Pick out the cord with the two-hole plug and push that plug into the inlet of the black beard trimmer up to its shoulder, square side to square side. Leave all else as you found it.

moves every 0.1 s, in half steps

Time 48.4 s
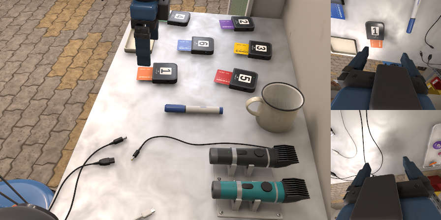C546 R479611266500600500486500401094e401553283 L494605400500600500486500401094e414554399

L500500500500500500487
L495500488500498500500
L489500474500494500474
L480502452500490500500
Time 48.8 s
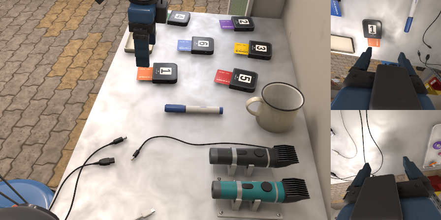C546 R479611266500600500486500401094e401553283 L492606396500600500489500401070e413555398

L472502427500488500478
R498498499 L466504413500488500500
L463504409500488500487
L463506409500486500500
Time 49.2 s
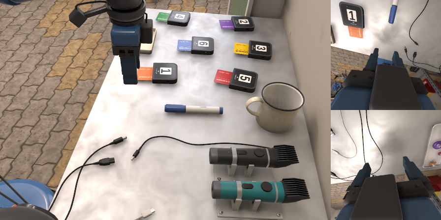C546 R479611266500600500486500401094e401553283 L485607377500600501499501400042e407557393

L463508409500486500490
L463510409497486501500
L463514409497486501500
L466518413500486500500
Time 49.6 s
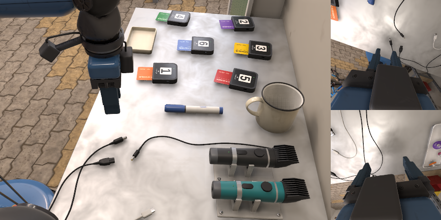C546 R479611266500600500486500401094e401553283 L477609357500600500510500400032e403558387

L467522416500488500500
L472528427498488499500
L479536444498488499500
L486534466499490502500
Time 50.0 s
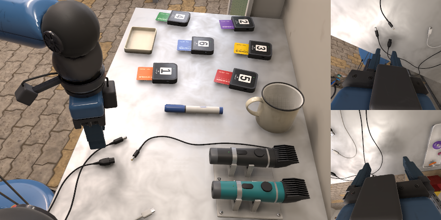C546 R479611266500600500486500401094e401553283 L471616342500600501519501402032e402558382

L493528483499494502500
L496520494498496499500
L498512499
hold
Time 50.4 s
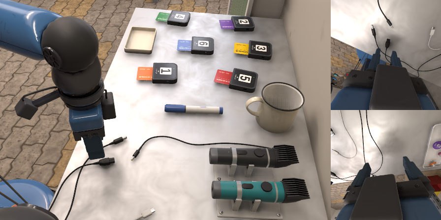C546 R479611266500600500486500401094e401553283 L471620341500600500521500402032e402558381

L500502500
hold
hold
L500502500500500500491
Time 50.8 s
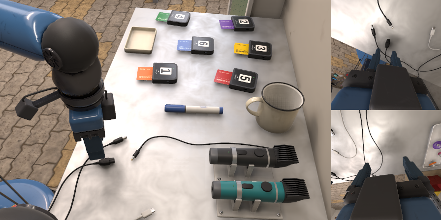C546 R479611266500600500486500401094e401553283 L471621341500600500521500402032e402558381

L501516498
L504532497
L504542497
L504542497
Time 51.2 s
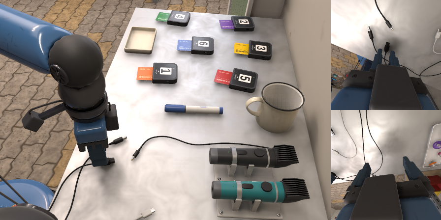C546 R479611266500600500486500401094e401553283 L471628340500600500521500402023e403557380

L501534498
L500522500
L500510500
L500502500
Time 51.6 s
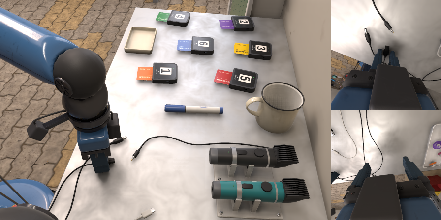C546 R479611266500600500486500401094e401553283 L472632340500600500521500402023e404557379

hold
L497500501500500500477
hold
hold
hold
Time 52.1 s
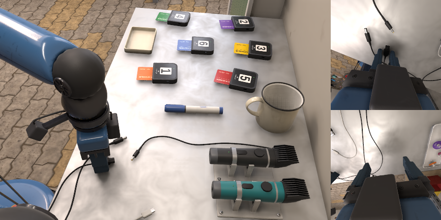C546 R479611266500600500486500401094e401553283 L471632340500600500521500402021e404557379

hold
hold
hold
hold
R513500497499500493500 L509480500
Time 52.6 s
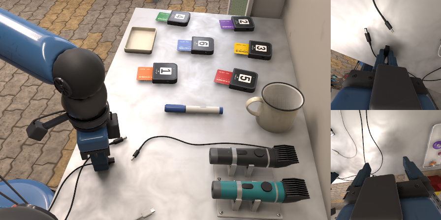C546 R479611266501600500486500401094e401553283 L472632340500600500521500402014e404557379

R528498494497500485500 L521462499501504498500
R540496491495500479500 L548456498501508494500
R550494490494500477500 L574462495501512489500
R556490488496500473500 L590472495500514487500
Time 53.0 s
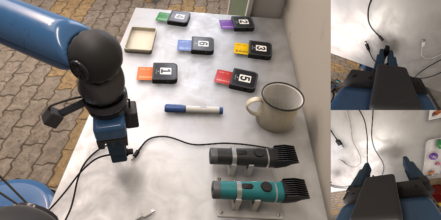C546 R489610264516599496486499401094e401553283 L484623339506600500514499401014e410554377

R556488488494500472500 L594484496501516485500
R553486489494500472500 L592490496502516483500
R547482491494500472500 L585494496501516485500
R539482491496500478500 L564498497500514487500
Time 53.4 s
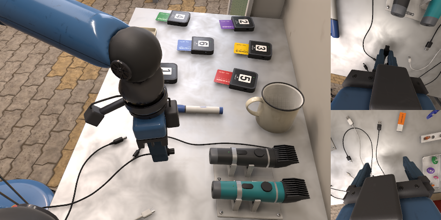C546 R500607262536593492485498401094e401553283 L503622339516599500502499400014e423544373

R530486493497500483500 L544500498502512487500
R517492497498500490500 L521500499502508492500
L507498499
hold
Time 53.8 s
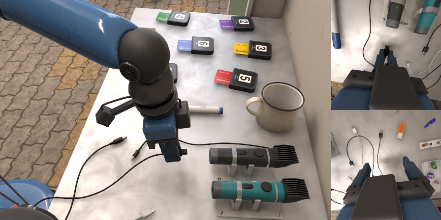C546 R503606261541591492485497401094e401553283 L508622338521598500498500400014e427540372

hold
R500498500
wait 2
Re500512500 L498498499e494516504
Re500518500 Le491526504
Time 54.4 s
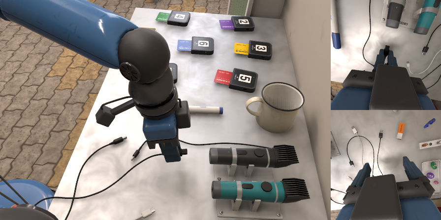C546 R503606261541591492485497401094e401553283 L508622338521598500498500400014e426541372

Re500520500 Le494528504
Re500520500 Le494524504
R500498500e500522500 Le494528504
Re502526501 Le494532504
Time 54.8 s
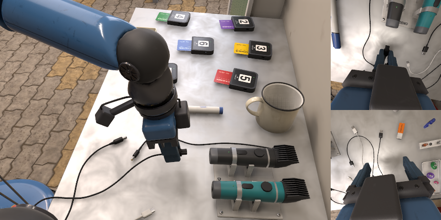C546 R503606261541591492485497401094e401558283 L508622338521598500498500400014e425548373

Re503528499 Le494536504
Re503530499 Le494538504
Re504532500 L500498500e496540503
Re505534498 Le497540501
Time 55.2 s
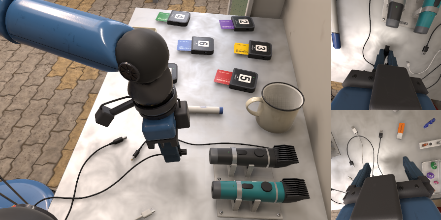C546 R503606261541591492485497401094e402565283 L507622338521598500498500400014e424556373

Re507536499 Le499542502
Re507536499 Le499542502
R500498500e508536497 Le500542500
Re510536498 Le502540501
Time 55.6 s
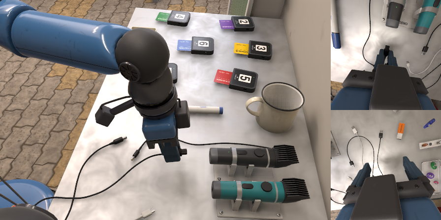C546 R503605261541591492485497401094e403573282 L507622338521598500498500400014e423566373

Re510534498 Le503540499
Re510534498 Le503538499
Re513532497 Le504538497
Re513532497 Le505536498
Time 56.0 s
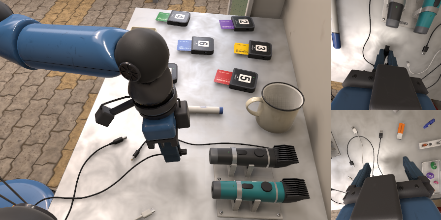C546 R503605261541591492485497401094e406580282 L507622338521598500498500400014e424574373

Re513532497 Le505536498
Re513532497 Le506536496
Re514532498 Le506536496
Re515530497 Le508534497
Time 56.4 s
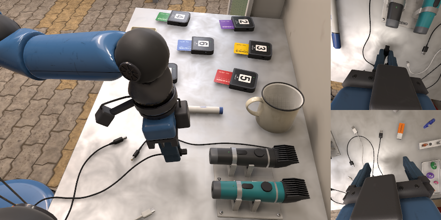C546 R503605261541591492485497401094e409587281 L508622338521598500498500400014e425582372

Re515530497 Le508532497
R500500500e515528497 Le509532496
Re515528497 Le509532496
Re515526497 Le509530496
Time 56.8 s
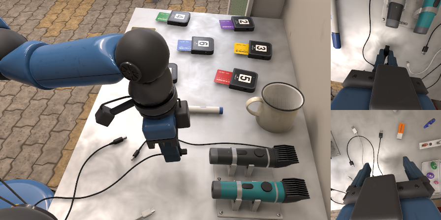C546 R503606261541591492485497401094e412594280 L508622338521598500498500400014e427589372

Re513522497 Le508524497
Re510516498 L500500500e506518496
R500500500e507514499 Le505516498
Re507514499 Le505514498
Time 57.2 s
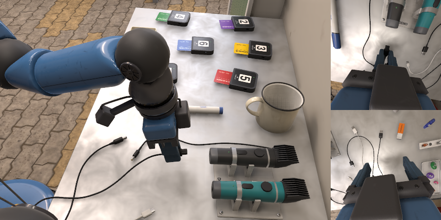C546 R503606261541591492485497401094e415598280 L508622338521598500498500400014e429594371

hold
R500500500e504508500 L500502500e503510499
hold
hold
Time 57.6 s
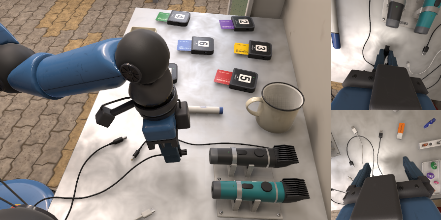C546 R503606261541591492485497401094e416600279 L507622338521598500498500400014e429596371

hold
hold
L509502500499500506500
L521502499500502513500
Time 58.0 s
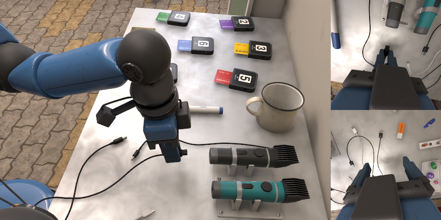C546 R503606261541591492485497401094e416599279 L508622338519598500498500400014e430595370

L530502499500502518500
L532502499501502521500
L528502498501502521500
L521500499499500515500
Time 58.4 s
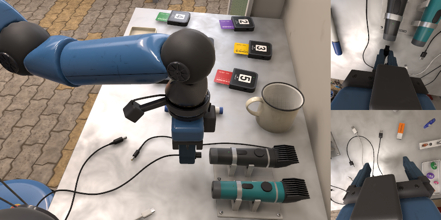C546 R503606261541591492485497401094e416599279 L515623338504600500496500400014e441581369

L511498501498500508500
L505498503
L502498501
hold
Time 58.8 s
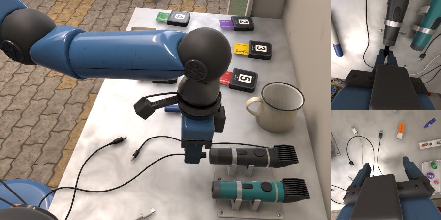C546 R503606261541591492485497401094e416599280 L516623338500600499496499400014e444577369

hold
L500500500
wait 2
L503500499
L505500498
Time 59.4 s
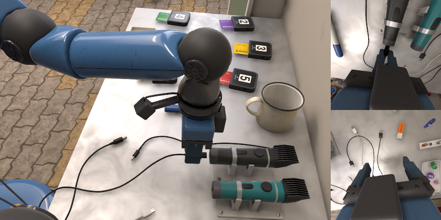C546 R503606261541591492485497401094e416599279 L517623338500600499496499400014e444576369

L505500498
L507500499
L509498500
L509498500
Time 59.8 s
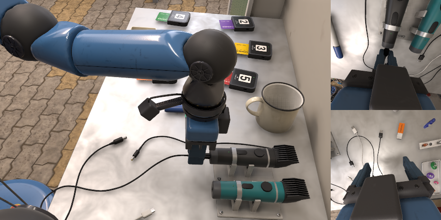C546 R503606261541591492485497401094e416599279 L518623338499600499496499400014e445574368

L509498500501500498500
hold
hold
L502498501
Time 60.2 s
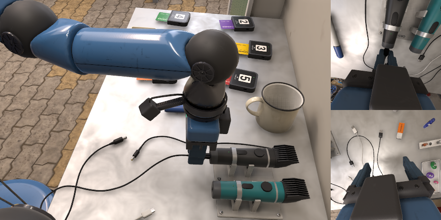C546 R503606261541591492485497401094e416599280 L518623338499600500496500400014e446573368

L497496501
R500500500 L496498500
hold
L500498500
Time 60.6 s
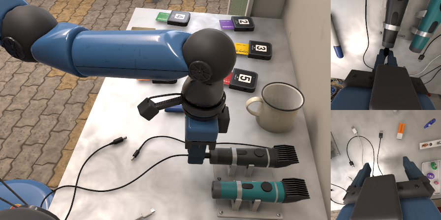C546 R503606261541591492485497401094e416599279 L518623338500600500496500400014e445575368

hold
R500500500 L504500500
L504500500
L506498501
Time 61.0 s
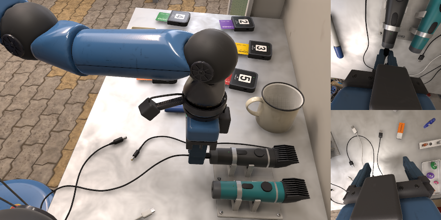C546 R503606261541591492485497401094e416600279 L518623338500600500496500400014e445574368

L506498501
hold
L504498500
hold
hold
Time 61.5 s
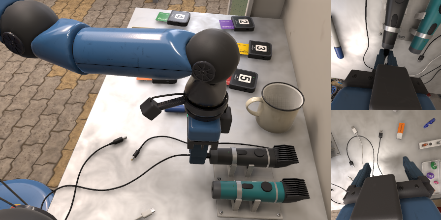C546 R503606261541591492485497401094e416599279 L519623338499600500496500400014e446573368

L512498499499500497500
L518498500500500496500
L521498499
L525496499
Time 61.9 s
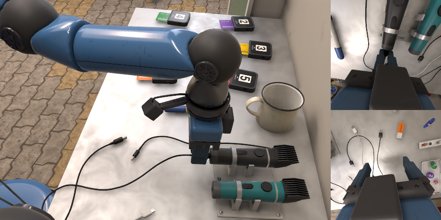C546 R503605261541591492485497401094e416599279 L520623338499600500496500400014e447570368

L525496499
hold
L509498500
L502498501
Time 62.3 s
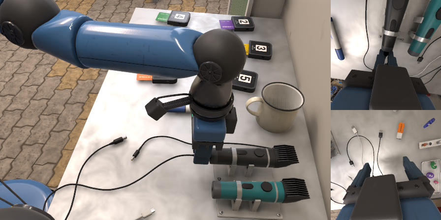C546 R503606261541591492485497401094e416599279 L521623338499600500496500400014e447569368

L498498499499500497500
L496498500
L496500500500500500500
hold
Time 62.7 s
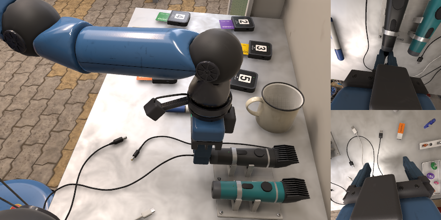C546 R503606261541591492485497401094e416599279 L521623338501600500496500400014e446571368

hold
hold
R500498500 L497498501499500502518
L498496499
L497480501
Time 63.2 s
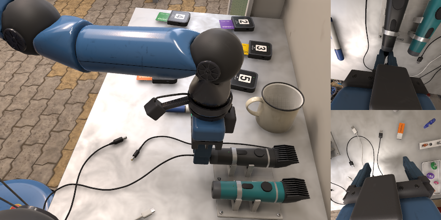C546 R503606261541591492485497401094e416599279 L521623338500600499496499400014e447571368

L496460500
R497498501 L493448501
L489444499
L487450500
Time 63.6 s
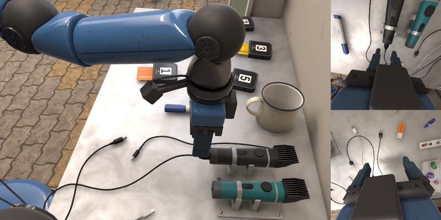C546 R503606261541591492485497401094e416599280 L519612338500600499496499400032e447570368

R500500500 L488462501
L493480501
hold
hold
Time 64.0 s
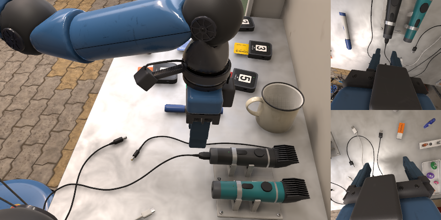C546 R503606261541591492485497401094e416599280 L518607338500600499496499400032e447570368

hold
hold
hold
hold
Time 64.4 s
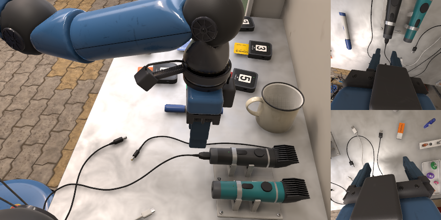C546 R503606261541591492485497401094e416599280 L518607338500600499496499400032e447570368

hold
hold
hold
hold
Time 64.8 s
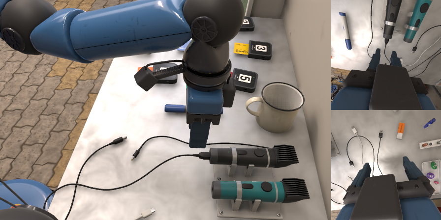C546 R503606261541591492485497401094e416599280 L518607338500600499496499400032e447570368

done
